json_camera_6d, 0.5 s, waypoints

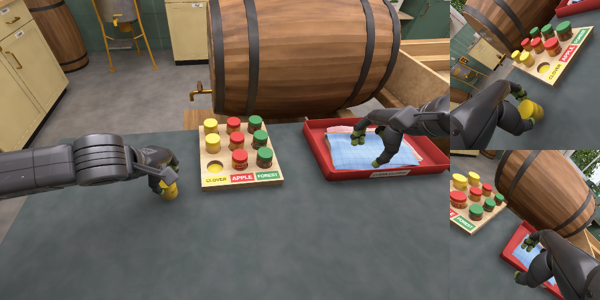R 317 2 492, 0 69 73, -14 -72 68, 52, tips 14 13 124, 24 79 125, 7 80 125, -10 41 66, -22 40 59. L -147 79 549, -1 68 73, -29 70 -65, 37, tips 15 -21 124, 24 -73 125, 7 -73 125, -10 -42 56, -22 -41 51. Base. Head -3 42. Camera 512, 0 -68 -73
{"right": {"position": [0.317, 0.002, 0.492], "rotation": [-0.990, 0.103, -0.101, -0.144, -0.720, 0.679], "gripper": 0.052, "thumb": [0.014, 0.013, 0.124], "index": [0.024, 0.079, 0.125], "middle": [0.007, 0.080, 0.125], "ring": [-0.010, 0.041, 0.066], "little": [-0.022, 0.040, 0.059]}, "left": {"position": [-0.147, 0.079, 0.549], "rotation": [0.958, 0.213, -0.192, -0.286, 0.700, -0.655], "gripper": 0.037, "thumb": [0.015, -0.021, 0.124], "index": [0.024, -0.073, 0.125], "middle": [0.007, -0.073, 0.125], "ring": [-0.010, -0.042, 0.056], "little": [-0.022, -0.041, 0.051]}, "base": [0.000, 0.000, 0.000], "head": [-0.052, 0.734]}

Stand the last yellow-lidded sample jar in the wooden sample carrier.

{"right": {"position": [0.317, 0.002, 0.492], "rotation": [-0.990, 0.103, -0.101, -0.144, -0.720, 0.679], "gripper": 0.052, "thumb": [0.015, 0.013, 0.124], "index": [0.024, 0.080, 0.125], "middle": [0.007, 0.080, 0.125], "ring": [-0.010, 0.041, 0.066], "little": [-0.021, 0.039, 0.059]}, "left": {"position": [-0.147, 0.059, 0.528], "rotation": [0.958, 0.212, -0.192, -0.286, 0.699, -0.655], "gripper": 0.022, "thumb": [0.015, -0.036, 0.121], "index": [0.023, -0.067, 0.124], "middle": [0.006, -0.065, 0.123], "ring": [-0.010, -0.042, 0.056], "little": [-0.021, -0.041, 0.051]}, "base": [0.000, 0.000, 0.000], "head": [-0.052, 0.734]}
